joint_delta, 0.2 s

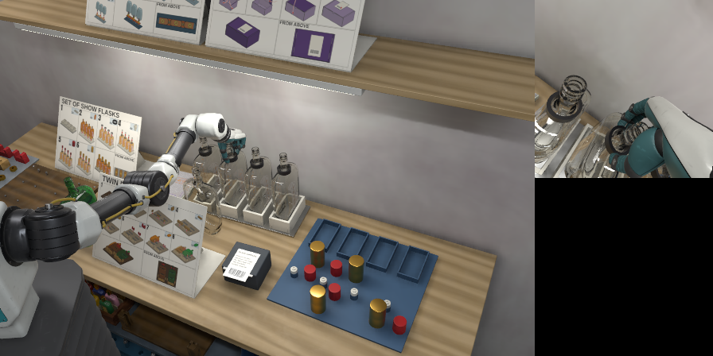R joints 59 22 34 5 -58 10, 656 -506 235, 0 0 -100, 89 -45 0, 38, tips 15 18 124, 23 72 125, 6 71 125, -10 43 56, -22 42 51. Torso joints 451. Base. Camera -768 -671 1328, 76 3 -65, -3 -100 -8

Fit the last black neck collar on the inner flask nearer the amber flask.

R501500495500503500502t500498500i500502500m500502500r500499500l500500500 B500500500
